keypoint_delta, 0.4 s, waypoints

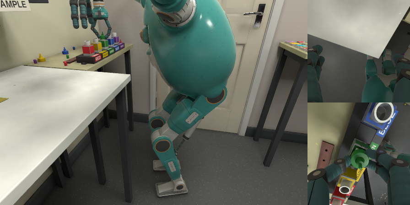R -297 152 1126, 0 100 1, 97 -1 24, 23, tips 0 -20 145, 12 20 147, -12 20 146. L -209 41 622, 0 100 0, -10 0 100, 126, tips 0 75 145, 12 -74 147, -12 -74 147. Base. Camera 1056, 0 46 89, 100 -1 0

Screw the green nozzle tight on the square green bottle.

R500499499515501504486501497t500532483i500472488m500475489 L499500500 B500500500
